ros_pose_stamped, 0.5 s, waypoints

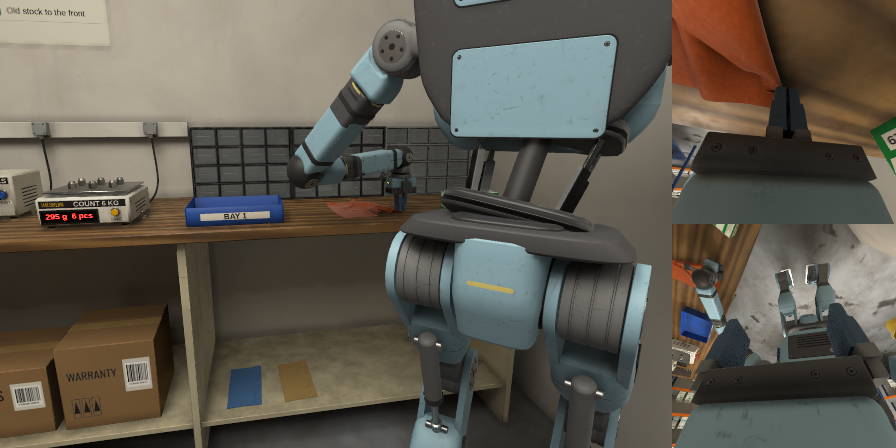R 502 97 1495, 0 0 -100, 0 -100 0, 94. L 452 466 886, 0 0 -100, 80 -60 0, 2. Camera -863 -145 1162, 81 54 -23, 56 -83 0
right_pose: {position: {x: 0.5023, y: 0.0965, z: 1.4947}, orientation: {x: 1.000, y: 0.000, z: 0.000, w: 0.000}}
right_gripper: {position: 0.0940}
left_pose: {position: {x: 0.4523, y: 0.4662, z: 0.8855}, orientation: {x: -0.894, y: -0.448, z: 0.000, w: 0.000}}
left_gripper: {position: 0.0016}

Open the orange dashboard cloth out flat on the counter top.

right_pose: {position: {x: 0.5018, y: 0.0969, z: 1.4948}, orientation: {x: 1.000, y: 0.000, z: 0.000, w: 0.000}}
left_pose: {position: {x: 0.4696, y: 0.4511, z: 0.8775}, orientation: {x: -0.895, y: -0.446, z: -0.001, w: -0.002}}
left_gripper: {position: 0.0296}
